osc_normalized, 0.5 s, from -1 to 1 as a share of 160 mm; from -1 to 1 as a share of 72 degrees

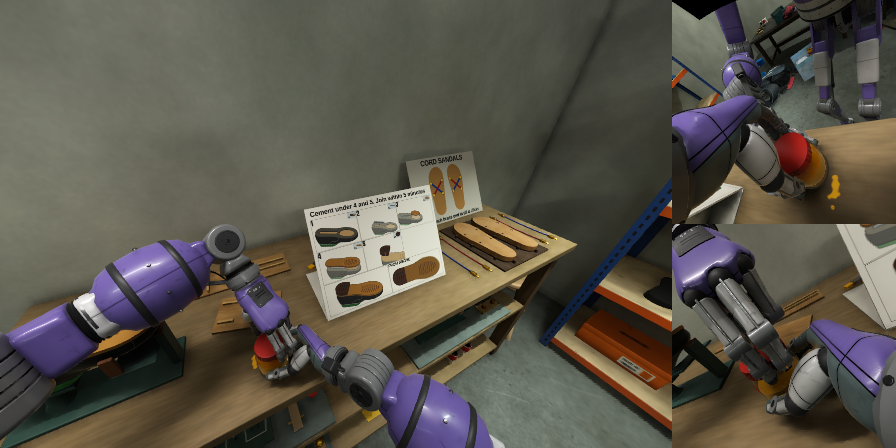R 456 93 31, -4 90 -44, 100 5 0, 60, tips 14 11 125, 24 89 129, 7 83 126, -10 43 56. L 460 92 84, 0 -1 -100, 67 74 -1, 68, tips 16 -5 125, 23 -88 126, 6 -88 125, -10 -40 65. Base. Camera 176 -11 534, 85 -10 -52, -12 -99 0

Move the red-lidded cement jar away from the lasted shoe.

[0.001, 0.001, 0.018, 0.000, 0.000, 0.000, 0.08, 0.000, 0.000, 0.000, 0.000, 0.000, 0.000, 0.000, 0.000, 0.000, 0.000, 0.000, 0.000, -0.052, 0.073, 0.240, 0.000, 0.000, 0.007, -0.67, -0.001, 0.021, 0.000, 0.000, -0.021, 0.000, 0.000, -0.022, 0.000, 0.000, 0.000, 0.000, 0.000, 0.000, 0.000]
